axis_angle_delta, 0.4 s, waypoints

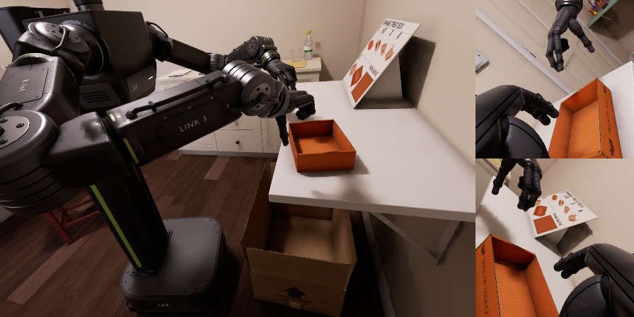R 543 -205 949, 29 25 -92, 59 71 38, 81, tips 13 -11 103, 20 89 104, 6 89 105, -8 34 55, -18 32 50. L 544 16 949, 21 -32 -92, -34 86 -37, 70, tips 12 2 104, 20 -80 106, 5 -81 105, -8 -34 56, -18 -33 50. Base. Camera 462 -683 1169, -11 85 -52, 99 5 -13

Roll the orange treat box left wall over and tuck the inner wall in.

done
